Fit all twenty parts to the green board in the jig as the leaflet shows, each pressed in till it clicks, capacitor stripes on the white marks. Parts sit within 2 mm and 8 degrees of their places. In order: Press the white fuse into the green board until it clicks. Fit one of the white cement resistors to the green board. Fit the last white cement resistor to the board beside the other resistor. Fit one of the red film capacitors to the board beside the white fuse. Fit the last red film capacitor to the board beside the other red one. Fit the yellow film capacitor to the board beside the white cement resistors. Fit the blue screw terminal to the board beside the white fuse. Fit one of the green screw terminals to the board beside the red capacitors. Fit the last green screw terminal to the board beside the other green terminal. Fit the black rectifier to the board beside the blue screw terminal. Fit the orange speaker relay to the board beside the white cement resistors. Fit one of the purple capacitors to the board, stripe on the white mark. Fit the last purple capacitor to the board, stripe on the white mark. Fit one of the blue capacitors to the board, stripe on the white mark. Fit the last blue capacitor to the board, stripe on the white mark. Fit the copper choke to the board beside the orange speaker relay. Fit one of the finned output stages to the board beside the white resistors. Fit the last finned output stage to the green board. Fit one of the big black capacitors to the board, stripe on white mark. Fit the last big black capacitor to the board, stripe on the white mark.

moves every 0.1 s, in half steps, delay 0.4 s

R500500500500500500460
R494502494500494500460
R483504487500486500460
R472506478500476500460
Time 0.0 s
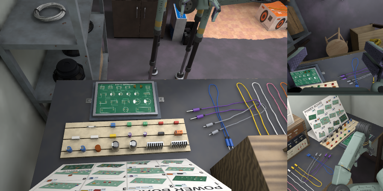C553 R565620444500600500598500482120e642598469

R462510473500468500460
R458510467500462500460e473468480
R456512467498462500460e469482464
R456512467498462500460
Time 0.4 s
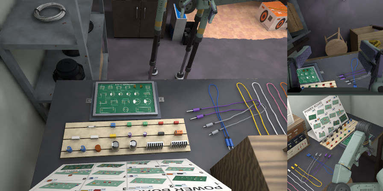C553 R562621442500600500600500492097e640595468

R455512465498460502460e468476472
R457510465500460502460e469490462
R455510465500462502463e467498454
R456512467498462500500e464506450
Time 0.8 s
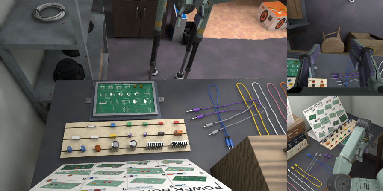C553 R553623435501600500598499519061e634589463

R456510467498462500500e464516444
R458510467498462500500e464512450
R455512465500462500500e463500460
R456512467500462500500e461504461
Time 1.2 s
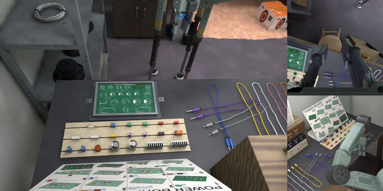C553 R543625427500600500589499546024e626587453

R456510467498462502500e463510460
R455512465498462502500e461518457
R455512465498462500500e459508465
R456512467500462500500e460498475
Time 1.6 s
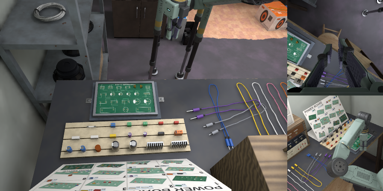C553 R534628420501600501573499569015e618589444

R458510467498460500500e460506471
R456510467498460500500e458512467
R456512467498462502500
R455512465498462502500
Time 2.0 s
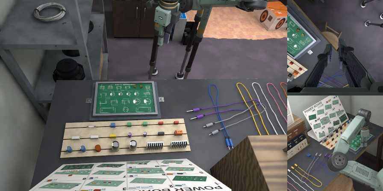C553 R525630413500600501551499586015e609590436

R458510467498462500500e456510475
R458510469500464500500e456520471
R460512469500466500500e458512479
R468508474498472500500
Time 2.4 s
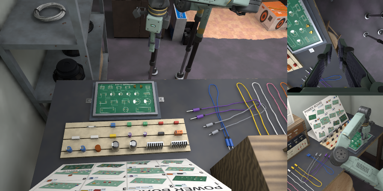C553 R516632406500600500524500597015e600591431

R477504482498478500500
R485502489498486502500
hold
hold
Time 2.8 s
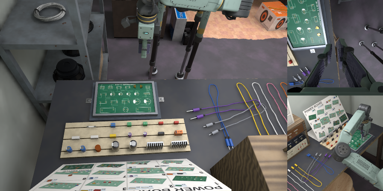C553 R507635400501600500500500600015e591593426

R500500500
B503499500
B513495500
B525489500
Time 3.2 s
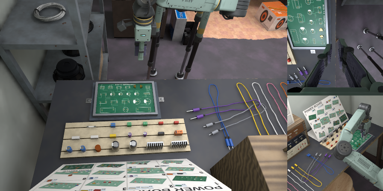C553 R506635398500600500494500600015e590593426

B538484500
B547480500
B554478500
B558476500
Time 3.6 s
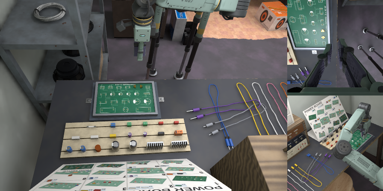C553 R503634394499600499494501600015e587593421

B559476499
B559475499
B552478500
B546481500
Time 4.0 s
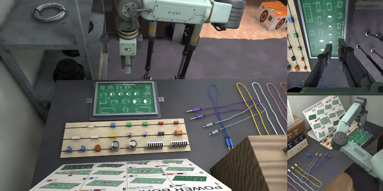C553 R490635374500600500494500600015e574593402

B535486500
B523491500
R502496504500500500500 B510496500
hold
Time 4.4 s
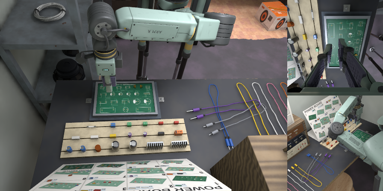C553 R476635354500600500494500600015e561593381

R500498502
hold
hold
hold
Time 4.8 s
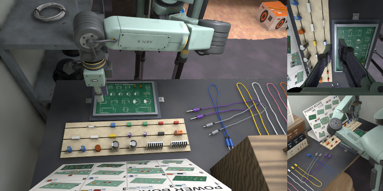C553 R473635348500600500494500600015e557593376

hold
R491514491
R482532479
R469556464
R461576453500498500500
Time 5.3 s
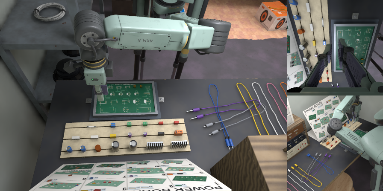C553 R473635349500600500494500600015e557593376

R459588455
R467584462498498500500
R480572475498498500500
R489556487
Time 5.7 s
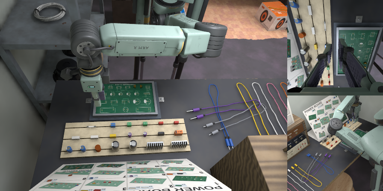C553 R468643343500600500494500600015e551598372

R498536494
R500520498
hold
hold
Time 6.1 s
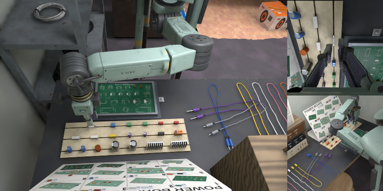C553 R462660336500600501492500600015e546606368

hold
hold
R500510502
R502518502
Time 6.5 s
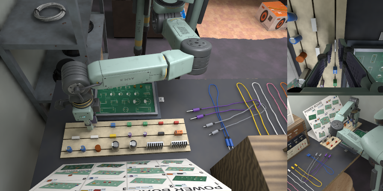C553 R462663336500600500492500600015e547607368

R502518502
R500510500
R500504500
hold
hold
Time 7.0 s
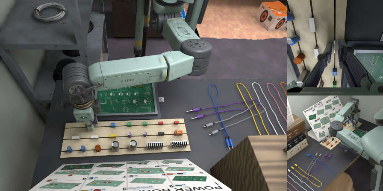C553 R463666336500600500492500600015e547608368

hold
R500500500500500500485
hold
hold
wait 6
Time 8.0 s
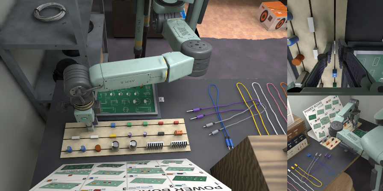C553 R463667336500600500492500600015e547608367

hold
hold
hold
hold
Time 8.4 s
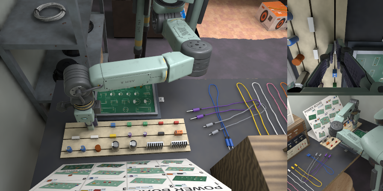C553 R463667336500600500492500600006e547608367

hold
R500490502
R504474506
R520462523
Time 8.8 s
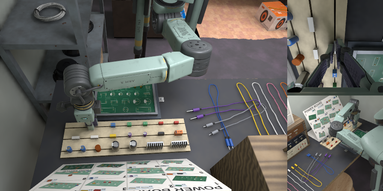C553 R463667336500600500492500600005e547608367

R546464551
R565476573
R574490583
R576498587
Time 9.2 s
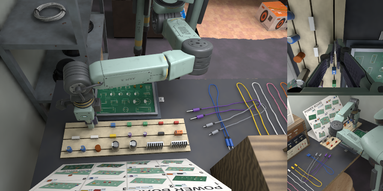C553 R464662338500600500492500600005e549606368

R577500589504502500500
R577500589
R577500589
R574500585
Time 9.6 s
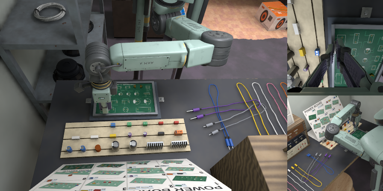C553 R479659354500600499492501600005e567602375

R570500581
R559502568
R548506553
R528508532
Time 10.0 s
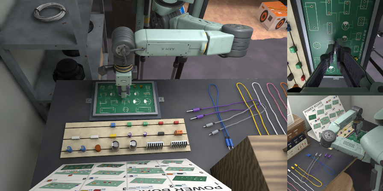C553 R494659373499600499493501600005e584601386

R513510515
R502508504
hold
hold
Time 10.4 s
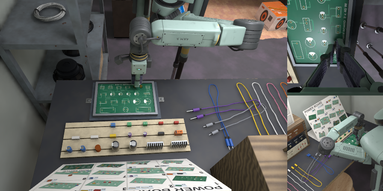C553 R504660384499600500493500600005e595602394

hold
R502504500
R502508500498500502500
R500510500
R500508500
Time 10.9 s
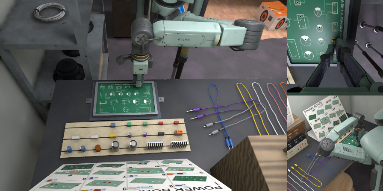C553 R505661384500600501493499600005e595603394

R500506498
R500504498
R500502500
hold
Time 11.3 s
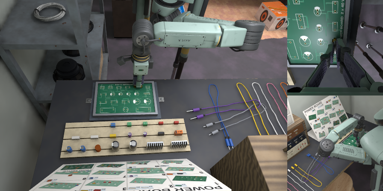C553 R505662384499600500493500600005e596604394

hold
hold
R500500500500500500513
hold
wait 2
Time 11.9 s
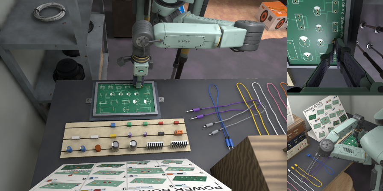C553 R505663384499600500493500600005e596604394

hold
R500494502
R498488506500500498500
R497488512
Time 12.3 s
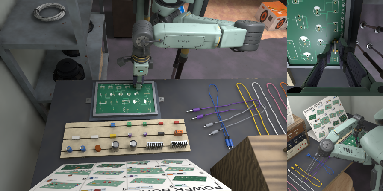C553 R505663384499600500493500600019e596604394

R497492516
R499500516
R499504510
R498508504
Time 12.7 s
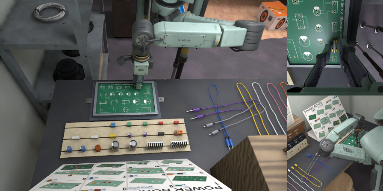C553 R505661385500600499493501600019e595602394

R498510502
R500510502
R500510500
hold
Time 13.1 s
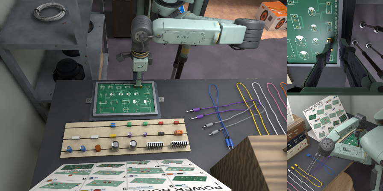C553 R504661388500600499493501600019e595602394

hold
R500502502
R500498502
hold
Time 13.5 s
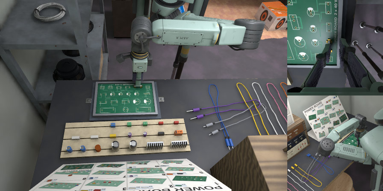C553 R504663388500600499493501600019e595603394

hold
hold
R497486492
R491476481
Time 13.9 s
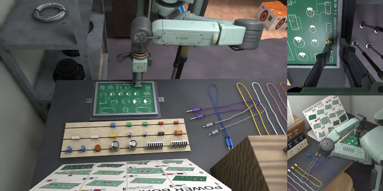C553 R504662388500600499493501600019e595602394

R472478452
R455488425
R446496412
R443500406
R443500404
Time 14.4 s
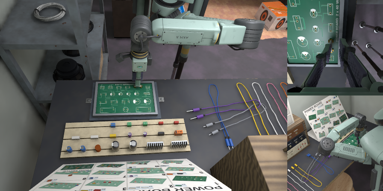C553 R503659385500600500493500600019e592601392

R443500406
R443500404
R443502404
R443502404498498500500
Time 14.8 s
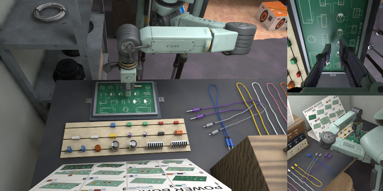C553 R492658367500600501493499600019e579601382

R443500408
R445500410
R452504421
R463510436
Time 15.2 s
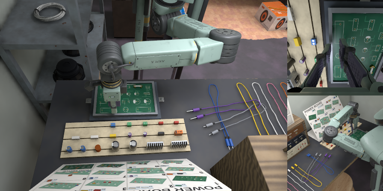C553 R480659347500600501493499600019e564603373

R475516458
R488516479
R495514492
hold
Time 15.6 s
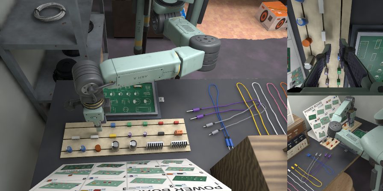C553 R469659329500600501492499600019e548606368

hold
hold
R500510500
R500520500
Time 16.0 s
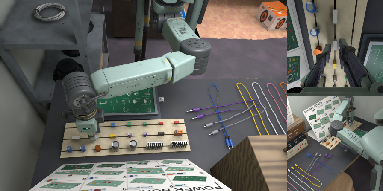C553 R467662325500600500492500600019e546608368

R500520500
R500512500
hold
R500502500
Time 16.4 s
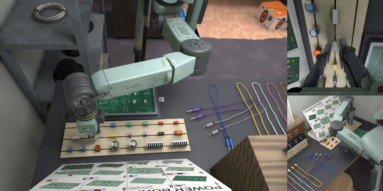C553 R467664325500600500492500600019e547608367

hold
hold
R500500500500500500481
hold
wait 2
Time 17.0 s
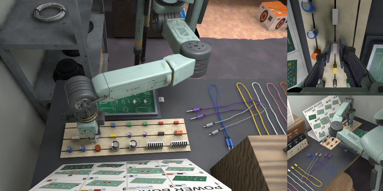C553 R467666325500600500492500600019e547609367

hold
hold
hold
hold
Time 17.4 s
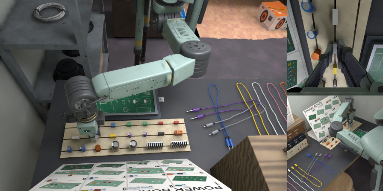C553 R467666325500600500492500600010e547609367

hold
hold
R500492500
R500478500
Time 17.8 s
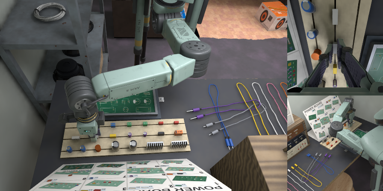C553 R467666325500600500492500600009e547609367

R507466516
R515464545
R525470570
R532484586502502500500
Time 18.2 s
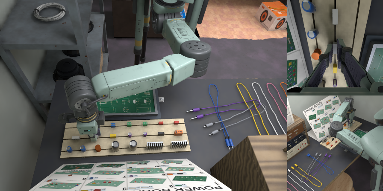C553 R467664325500600500492500600009e547608367

R535496594
R533500594
R533500592
R530502584
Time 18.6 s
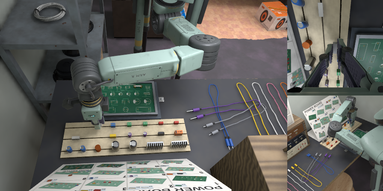C553 R472658338500600499493501600009e556603371

R525506568
R517514547
R510516529
R505516514
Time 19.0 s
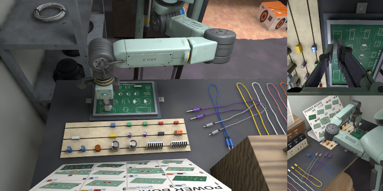C553 R478658357500600499493501600009e567600376

R500510504
hold
hold
hold
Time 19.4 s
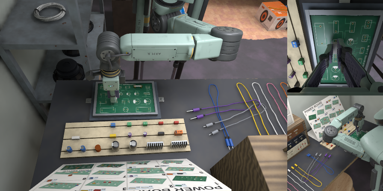C553 R481661364500600500493500600009e570601377

R500502500
R500502500498500500500
R500504500
R500506500
R500510500
R500512500
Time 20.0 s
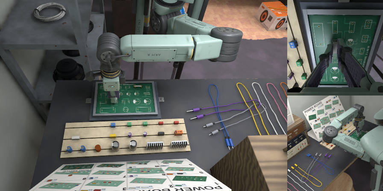C553 R481661364500600500493500600009e570601377

R500512500
R500512500
R500512500
R500516500
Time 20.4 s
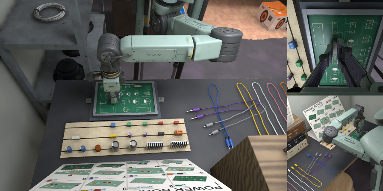C553 R481663364500600499493501600009e570602377

hold
hold
R500506500
R500500500
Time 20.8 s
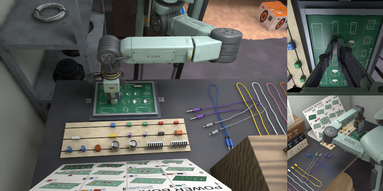C553 R481664364500600499493501600009e570602377

hold
hold
R500500500500500500510
hold
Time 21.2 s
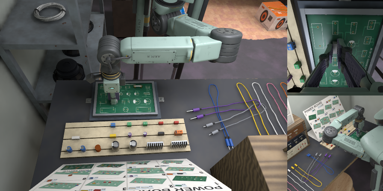C553 R481664364500600499493501600009e570602377

hold
hold
R500496500
R498482498
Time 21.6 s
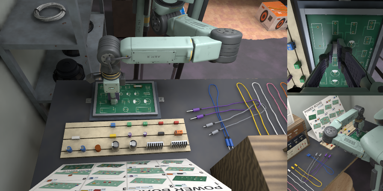C553 R481664364500600499493501600014e570602377

R493470488
R471472462
R449484431
R434494413
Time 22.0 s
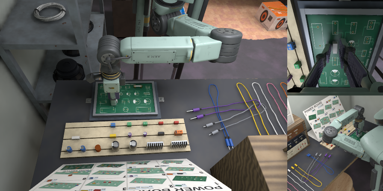C553 R481663364500600499493501600019e570601377

R431498411
R431500411500498500500
R431502411
R436502414
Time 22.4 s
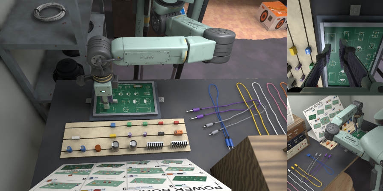C553 R472659352500600500493500600019e560601373

R440502420
R456510439
R469518458
R484518479
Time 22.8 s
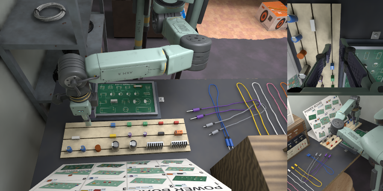C553 R458658333500600501492499600019e540605368

R495512492
R500506500
R500504500
hold
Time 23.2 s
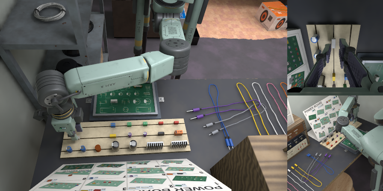C553 R451661324500600501492499600019e530608367

hold
R500510500
R500520500
R500520500
